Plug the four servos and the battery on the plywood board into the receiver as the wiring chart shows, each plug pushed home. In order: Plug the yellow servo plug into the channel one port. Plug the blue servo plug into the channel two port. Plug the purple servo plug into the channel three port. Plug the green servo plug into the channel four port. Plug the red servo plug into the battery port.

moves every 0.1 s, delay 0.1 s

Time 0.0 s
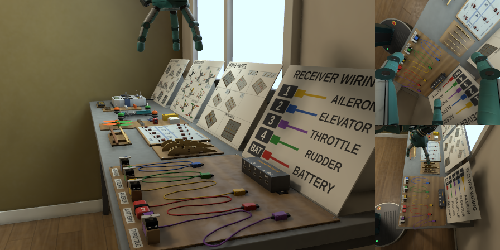C511 R490493491500600500591500541148t500416653i573542653m427542653e467416449

hold
R504504501501501499500t500506500i495497500m505497500
R510509502503503498500t500512500i490494500m510494500
R518517502506506497500i490494500m510494500
R524522502508508495500t500509500i491495500m509495500
R529526501510509494500t500506500i491495500m509495500e507528484
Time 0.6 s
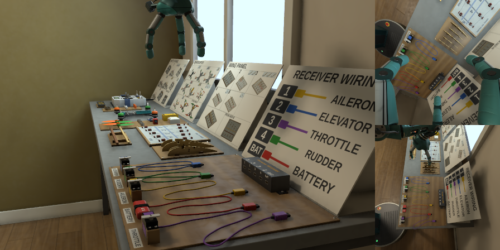C511 R495498492504600506594495535128t500427653i563536653m437536653e468421447

R532528499511510493500t500505500i491495500m509495500e505536480
R532530496511511492500t500505500i491495500m509495500e503541477
R530529493511512492500t500507500i491495500m509495500e501540476
R529527489511512492500t500508500i490495500m510495500e500541474
R527526487511512492500t500508500i490494500m510494500
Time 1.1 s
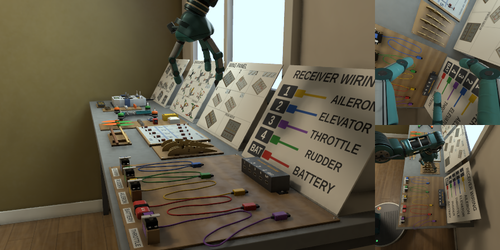C511 R512514490521595523597476511099t500438653i548528653m452528653e470442435

R524525484510512493500t500508500i490494500m510494500
R522523481510512493500t500508500i490494500m510494500
R519522478510512492500t500508500i490494500m510494500
R516521476509512492500t500508500i489494500m511494500
R513519474509512493500t500511500i489494500m511494500
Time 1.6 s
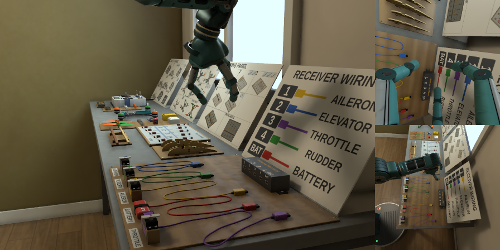C511 R524526480538586532592464486068t500450653i534520653m466520653e465461420

R510517472509512493500t500512500i489493500m511493500
R506516469509512493500t500512500i489493500m511493500
R503514467509512493500t500513499i488493499m512493499
R500511465508512493500t500513499i493496499m507496499
R497509464508512493500t500513500i495497500m505497500
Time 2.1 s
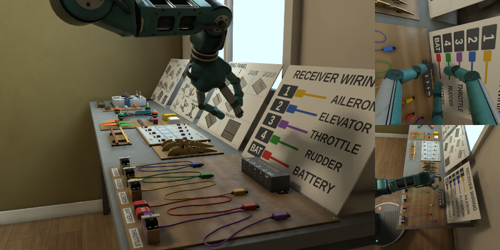C511 R527533464555576535582458461031t500469652i518510652m482510652e453477404

R493507464508513493500t500512500i497498500m503498500
R490506463507513493500t500506500i499499500m501499500
R487503462507512494500t500507497i488493495m512493495
R484500461507512494500t500502500i499499500m501499500
R481497461507513494500t500504499i495497498m505497498
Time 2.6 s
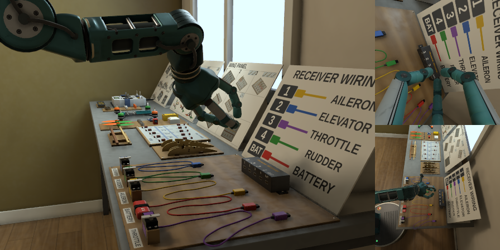C511 R522534445570564531566457439011t500482651i510506650m490506650e433487390

R478494462507513494500t500510496i490494494m510494494
R480493468506511495500t500499501i502501501m498501501
R484495477504508496500t500498502i505503503m494503503
R491497487502505497500
hold
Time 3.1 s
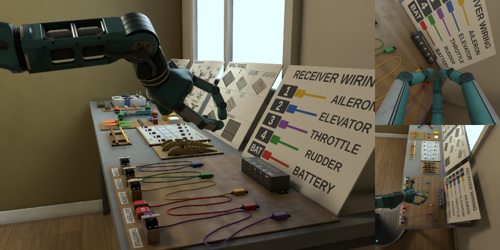C511 R514531430579556523551459425014t500483652i513507652m487508652e414489383

hold
hold
hold
hold
hold
R500504500e500505500
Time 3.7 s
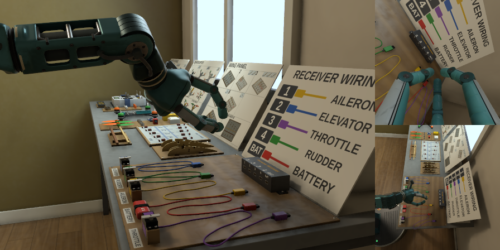C511 R514531430580556523551458425016t500483653i514508653m486508653e414489383

R500511500e500512500
R500519500e500519500
R500525500e501522500
R500528500e501523500
R500525500e501522500
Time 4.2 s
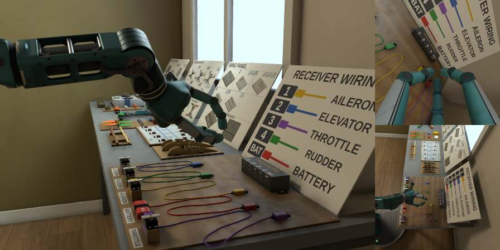C511 R514540430580556523551458425016t500483653i514508653m486508653e414498383

R500522500e500521500
R500520500e500521500
R500521500e500521500
R500522500e500521500
R500521500e500521500
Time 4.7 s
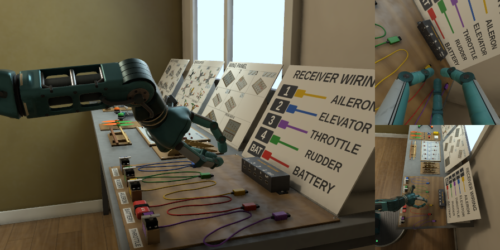C511 R514551430580556523551458425016t500483653i514508653m486508653e414507383

R500520500e500521500
R500518500e500521500
R500514500e500520500
Re500512500
hold
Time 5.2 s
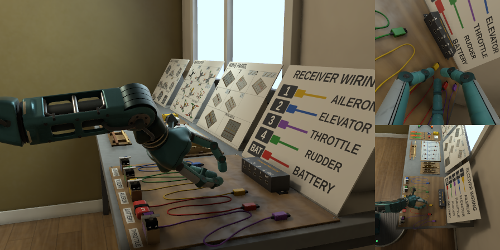C511 R514561430580556523551458425016t500483653i514508653m486508653e414519383

hold
hold
hold
R510504502500501500500t500498500i503502500m498501500
R519508504t500495500i505503500m495503500
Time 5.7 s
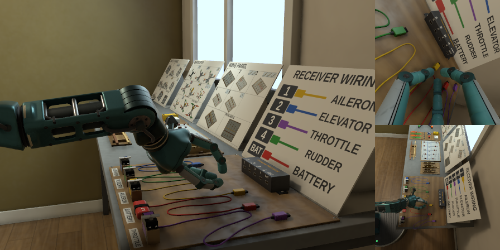C511 R514561430580556523551458425016t500483653i514508653m486508653e414519383

R524512505500502500500
R523514504500502501500m497502500
R516514503
R508511502500501500500
R503507501
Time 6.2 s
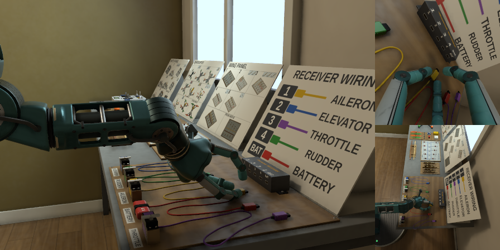C511 R525567432580556521549459423026t500479652i519511653m481511653e425518386

hold
hold
hold
Rt500498501
R499503499m499501500
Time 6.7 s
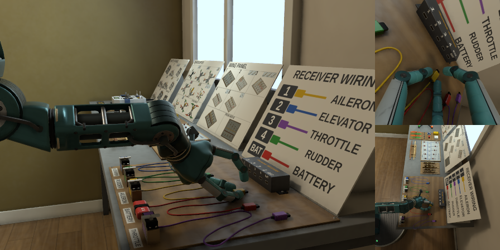C511 R525568432581556521548458423026t500479652i519511653m482511652e425518386

hold
Rt500497501
Rt500501501i497498500m501499501
R499502499t500504501i495497500m507496501
R500501499m505497501
R500501500t500505500i495497500m505497500
R500501500t500501499i498499499m502499498
R500502500t500510495i487493493m514492492
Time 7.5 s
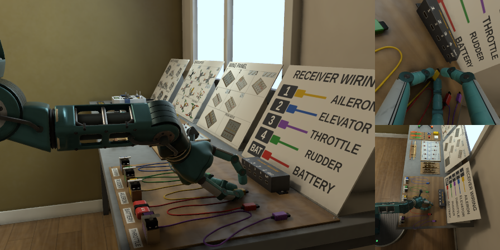C511 R525568432580556520548459423015t500484653i513507653m486508653e425518386

Rt500516491i480489486m522487485
Rt500511495i489494493m515492492
R500501500i497498498
Rt500511495i500500501m515492492
R500500500t500513493i498499499m518490489
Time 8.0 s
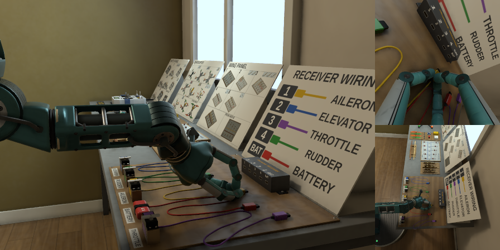C511 R525568432580556520548459423003t500485652i500500644m488507652e425518386

R499493500t500512494i499499499m516491490
R499486500t500511495i500500501m515492492
R499482500t500513494i498499499m517490490
R499484500t500515493i496498497m519489488
R500490500t500514493i496498497
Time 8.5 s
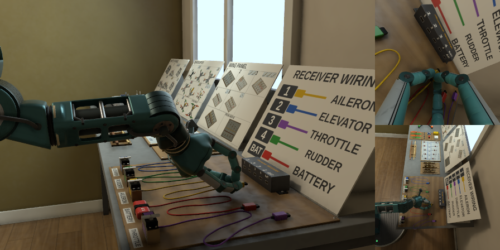C511 R524562432580556520549459423003t500485652i500500645m488507652e424518386

Ri497498498m518490489
R501499500t500513493i498499499
Rt500513494m517490490
Rt500512494i499499500
hold
R499500502
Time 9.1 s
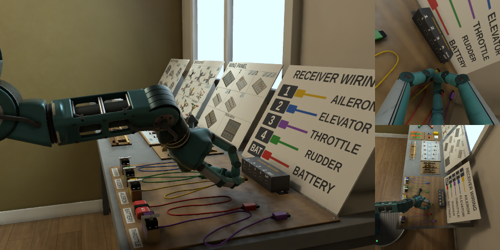C511 R524561432580556520548459423003t500485652i500500645m488507652e424518386

R499500510t500513493i498499498m518490489
R498499520
R497499533500499499500
R496499542500498499500
R495498547500497499500
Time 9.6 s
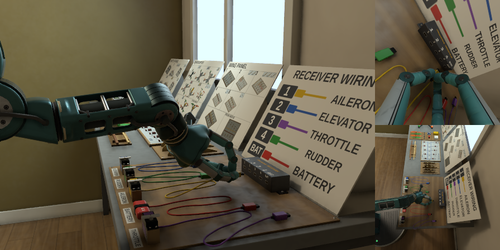C511 R523561444581555521549458424003t500486652i500500645m488507652e426517389

R496498547
R501503540500498499500t500515492i496498497m520488487
R507508530t500513493i498499499m518489489
R511511518t500514493i497498499m519489488
R512510508t500516492i495497497m522487486
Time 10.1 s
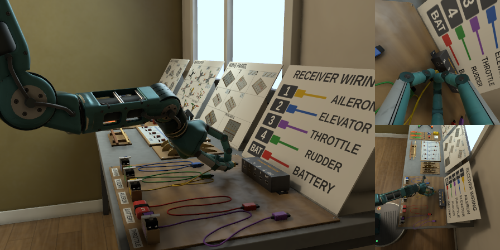C511 R525563463581554523550457425003t500486652i500500645m488507652e434515397

R508506502t500515492i496498498m520488487
R503502500t500513493i498499499m518489489
hold
hold
hold
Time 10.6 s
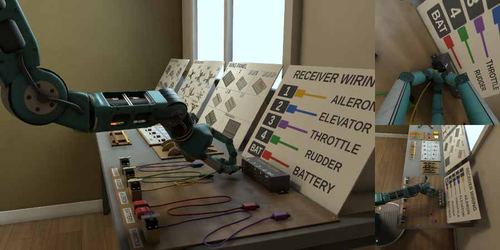C511 R527565463581554523550457425003t500486652i499500645m488507652e436514398

hold
hold
R501500500500500499500
R502501500499500498500
R502501501
R502500501
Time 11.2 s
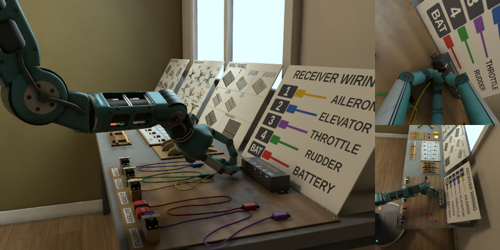C511 R527565463582553523550456425003t500486652i499500645m488507652e437514399

R502500501
R503500500
hold
R502500500
R503500501
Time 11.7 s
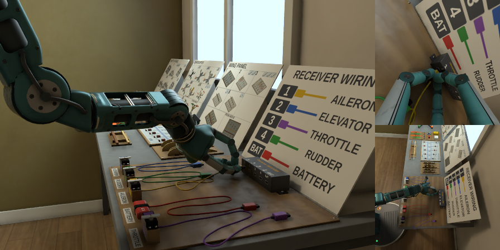C511 R528565463582553523550456425003t500486652i499500645m488507652e437514399

R504500501
R506500502t500516492i496498497m521487486
R507500502t500517491i494497496m523486484
R509500503t500519489i492496494m525485482
R510501503m525485482
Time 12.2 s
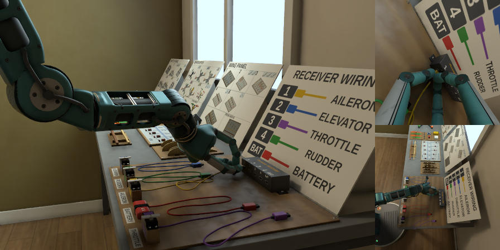C511 R529565464581554523550456426003t500486652i499499644m488507652e439513400

R511500503i493496495
R511499503
R509501503
hold
R506500502
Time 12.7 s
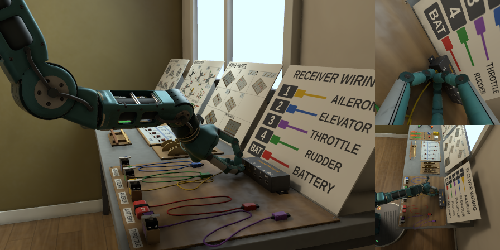C511 R530565464581554523550456425003t500486651i499499644m488507652e440512401

R505500501
hold
hold
hold
R504501501t500510495i496498498m513492492
R502501500t500500499i499500500m501500500
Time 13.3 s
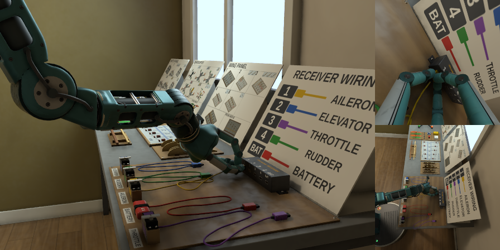C511 R530565464581554523550456425003t500486652i499499644m488507652e440513401

R501500500t500499500i501500500m499500500
R501499499
R499497499
R497495499
R495494498
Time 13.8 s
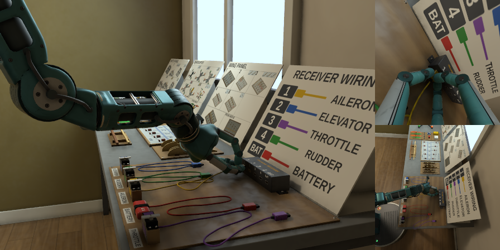C511 R530564464582553523550456425006t500483652i500500644m486508652e439513400

R493492498
R489485497
R484479498i505503503m499500500
R472483505500499501500i510506505
R461492514500498501500t500499500i511507506
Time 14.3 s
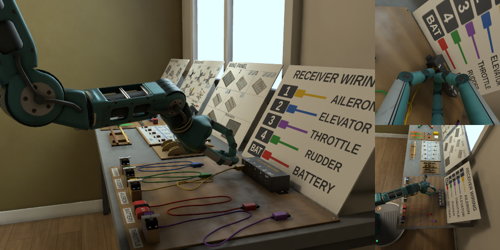C511 R524557463581553523550456425005t500484652i502501646m487508652e432516397

R455499520501497502500t500499501i509505505
R453503521501497502500i506504504
R455507521500498502500
R458510520500498501500
R468510516i501501500
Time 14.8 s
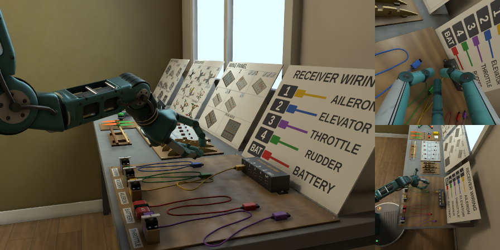C511 R501558473579556526554458427015t500483653i513508652m486508652e423517394

R478510510
R490505505
R497502501
R500500500
hold
hold
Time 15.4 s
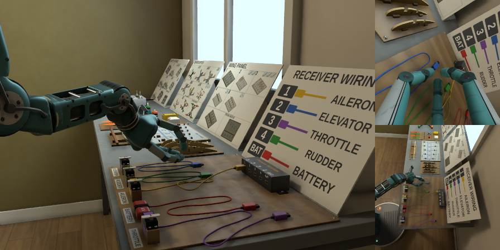C511 R493561477578556528555458428016t500483653i514508652m486508652e421518393

R510502503t500495500i505503501m495503501
R520505507
R528508510500501501500m496503500
R528509510i502501500
R521511508
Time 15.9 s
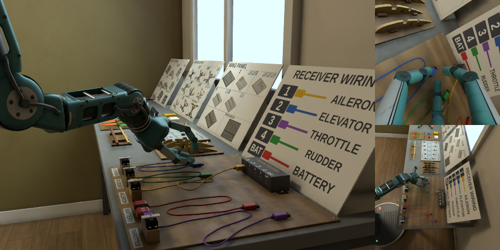C511 R503564480578556527555459427026t500479653i519511653m482511653e428516400

R510513504
R499509499
R492504496
R492502497
R496502499t500499500
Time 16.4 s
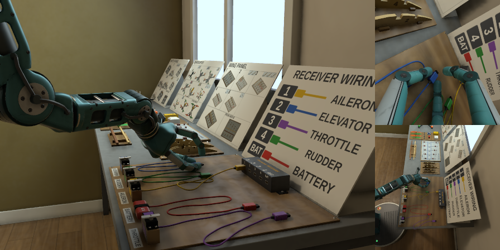C511 R504567480578556527555459427026t500479652i519511653m481511652e428515401

R499502500
R499502500t500498500
hold
R499502500500500500500t500497501
hold
Rm499501501
Rt500497501
hold
Rt500500501i497498500m502499500
Rt500507501i495497500m504498500
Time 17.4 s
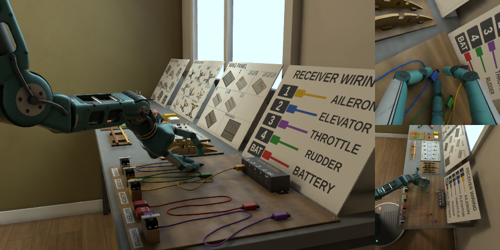C511 R503568480579556527554459427026t500479652i519511653m482511652e428515401

Rt500509501
Rt500505500i495497500m504497500
R500501500500501500500m501500500
R500502500t500507496i491495495m509495496
Rt500514492i484491489m517490490
